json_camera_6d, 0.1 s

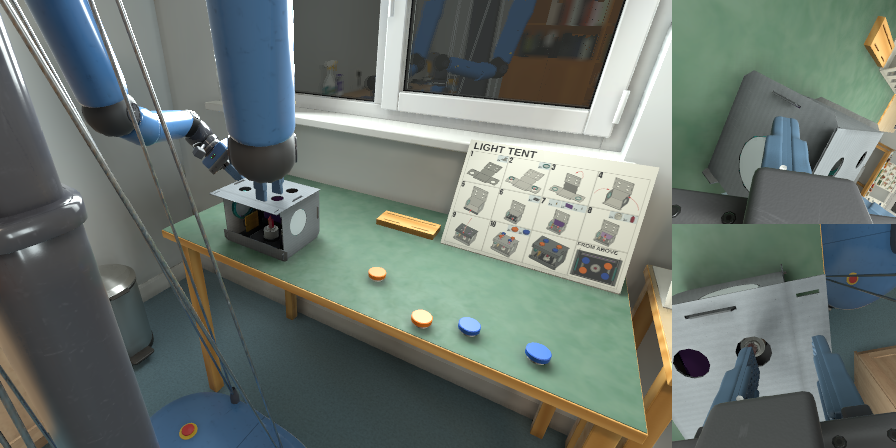R -161 -78 891, -3 90 44, -53 36 -77, 47. L -272 -130 1093, 68 70 21, 70 -55 -45, 0. Base. Camera 528, 2 -88 -47
{"right": {"position": [-0.161, -0.078, 0.891], "rotation": [0.850, 0.255, -0.461, -0.526, 0.358, -0.772], "gripper": 0.047}, "left": {"position": [-0.272, -0.130, 1.093], "rotation": [0.205, -0.456, 0.866, 0.703, -0.547, -0.454], "gripper": 0.000}, "base": [0.000, 0.000, 0.000]}

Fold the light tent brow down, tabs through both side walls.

{"right": {"position": [-0.162, -0.068, 0.897], "rotation": [0.850, 0.256, -0.461, -0.526, 0.359, -0.771], "gripper": 0.047}, "left": {"position": [-0.272, -0.129, 1.093], "rotation": [0.205, -0.456, 0.866, 0.703, -0.547, -0.454], "gripper": 0.000}, "base": [0.000, 0.000, 0.000]}
